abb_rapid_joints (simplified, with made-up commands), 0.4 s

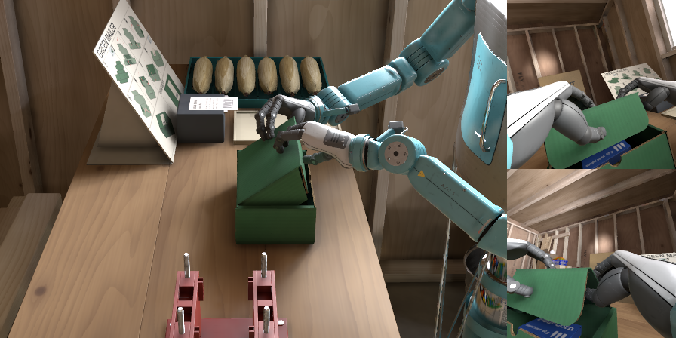R joints 23 33 -43 93 11 13 63, 518 -60 127, 37 85 -38, 72 0 70, 3, tips 15 39 123, 21 55 124, 4 58 123. L joints 11 23 -37 120 -6 -34 57, 475 28 139, 46 -58 -67, -82 2 -58, 38, tips 16 -23 124, 21 -74 125, 4 -77 125. Torso joints 353. Base. Camera 565 1239 772, -1 -88 -48, -100 1 0
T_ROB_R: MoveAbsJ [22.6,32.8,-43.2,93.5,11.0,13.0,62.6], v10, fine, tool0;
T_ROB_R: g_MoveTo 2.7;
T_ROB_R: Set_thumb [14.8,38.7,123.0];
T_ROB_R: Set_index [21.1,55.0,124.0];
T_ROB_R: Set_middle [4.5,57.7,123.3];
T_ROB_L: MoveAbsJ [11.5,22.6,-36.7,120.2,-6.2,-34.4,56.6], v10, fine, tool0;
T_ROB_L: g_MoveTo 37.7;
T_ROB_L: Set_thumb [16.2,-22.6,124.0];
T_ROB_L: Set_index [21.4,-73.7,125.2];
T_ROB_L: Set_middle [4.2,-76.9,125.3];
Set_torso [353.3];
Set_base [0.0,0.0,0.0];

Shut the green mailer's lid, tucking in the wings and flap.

T_ROB_R: MoveAbsJ [22.6,32.8,-43.2,93.4,10.9,13.0,62.5], v10, fine, tool0;
T_ROB_R: g_MoveTo 0.0;
T_ROB_R: Set_thumb [18.0,51.0,118.6];
T_ROB_R: Set_index [20.5,48.2,121.2];
T_ROB_R: Set_middle [4.7,51.2,119.9];
T_ROB_L: MoveAbsJ [11.2,22.3,-36.5,119.9,-6.9,-34.3,56.5], v10, fine, tool0;
T_ROB_L: g_MoveTo 35.0;
T_ROB_L: Set_thumb [15.1,-22.5,124.3];
T_ROB_L: Set_index [21.5,-71.8,125.4];
T_ROB_L: Set_middle [4.2,-73.0,125.2];
Set_base [-0.1,0.0,0.0];
